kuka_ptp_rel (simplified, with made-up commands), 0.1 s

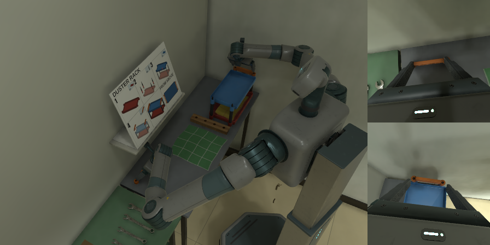R joints 74 44 -78 88 45 -104 109, 714 -452 225, 20 -56 -81, -94 -33 0, 121. L joints 34 54 -56 109 27 -75 72, 616 393 34, 48 19 -86, 36 -93 0, 103. Torso joints 785. Base. Camera -320 914 1474, 53 -45 -72, -66 -75 -1

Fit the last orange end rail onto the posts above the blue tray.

L: PTP_REL {A1 0.70, A2 0.05, A3 -0.08, A4 1.81, A5 0.63, A6 -0.87, A7 -0.77}
L: GRIP(92.6)
